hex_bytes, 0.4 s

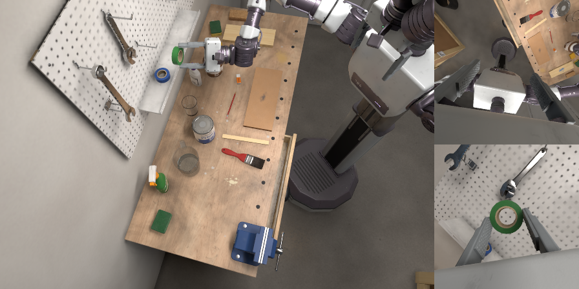R -184 818 680, -98 -16 -10, 8 -84 53, 60. L 340 611 473, 0 100 0, -50 0 87, 104. Camera 2277, -6 92 38, 100 7 0

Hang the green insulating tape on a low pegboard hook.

7EA8D185678E84A7CB8197F58047FD8008007FF000
